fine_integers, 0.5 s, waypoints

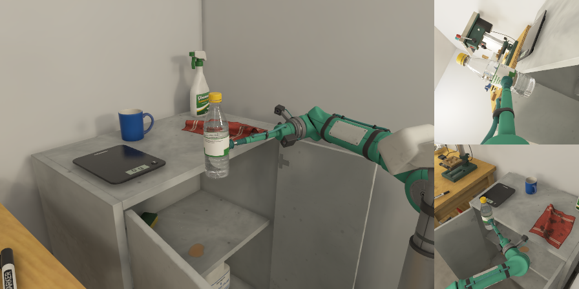R 352 420 493, -39 92 -5, 53 19 -82, 0. Camera -422 500 790, 93 -7 -35, -7 -100 0
35246,41970,49323,-14182,-7792,-1515,0

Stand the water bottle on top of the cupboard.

44500,45802,52500,-14759,-6474,-2913,0
